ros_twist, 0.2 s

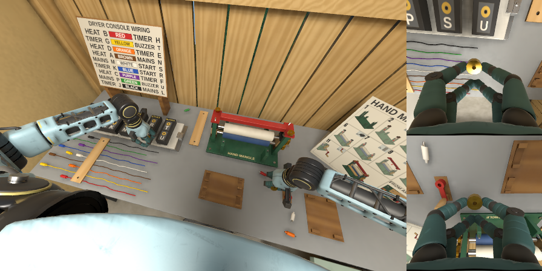R 357 -216 934, 18 0 -98, 0 100 0, 21, tips 19 -18 131, 19 19 131, -19 6 130, -19 -5 130. L 398 357 961, 1 -1 -100, 7 -100 1, 20, tips 18 18 131, 19 -19 131, -19 -5 131, -19 6 131. Base. Camera 112 23 1550, 54 13 -83, 24 -97 0

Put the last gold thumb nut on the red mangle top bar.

right_twist: {linear: {x: 0.005, y: -0.003, z: -0.003}, angular: {x: -0.01, y: -0.01, z: 0.00}}
right_gripper: {position: 0.006}
right_thumb: {thumb_x: 0.000, thumb_y: 0.000, thumb_z: 0.000}
right_index: {index_x: 0.000, index_y: 0.000, index_z: 0.000}
right_middle: {middle_x: 0.000, middle_y: 0.000, middle_z: 0.000}
right_ring: {ring_x: 0.000, ring_y: 0.000, ring_z: 0.000}
left_twist: {linear: {x: 0.006, y: -0.004, z: -0.001}, angular: {x: -0.01, y: -0.01, z: 0.00}}
left_gripper: {position: 0.005}
left_thumb: {thumb_x: 0.000, thumb_y: 0.000, thumb_z: 0.000}
left_index: {index_x: 0.000, index_y: 0.000, index_z: 0.000}
left_middle: {middle_x: 0.000, middle_y: 0.000, middle_z: 0.000}
left_ring: {ring_x: 0.000, ring_y: 0.000, ring_z: 0.000}
cmd_vel: {linear: {x: 0.168, y: -0.104}, angular: {z: 0.00}}
